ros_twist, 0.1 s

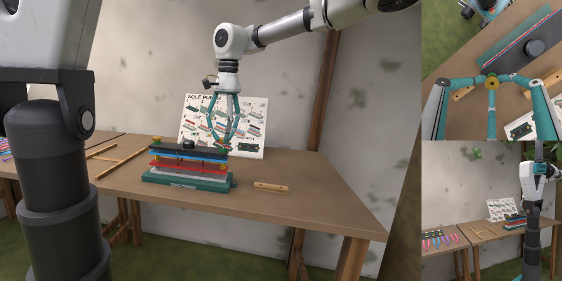R 310 -324 164, 0 0 -100, 99 17 0, 25, tips 0 -19 198, 16 10 199, -16 9 199. Base. Camera -338 -275 351, 96 -1 -29, 0 -100 4

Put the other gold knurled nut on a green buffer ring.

twist: {linear: {x: -0.001, y: 0.002, z: -0.026}, angular: {x: 0.00, y: 0.00, z: 0.00}}
gripper: {position: 0.010}
thumb: {thumb_x: 0.000, thumb_y: 0.000, thumb_z: 0.000}
index: {index_x: 0.000, index_y: 0.000, index_z: 0.000}
middle: {middle_x: 0.000, middle_y: 0.000, middle_z: 0.000}
cmd_vel: {linear: {x: 0.000, y: 0.000}, angular: {z: 0.00}}
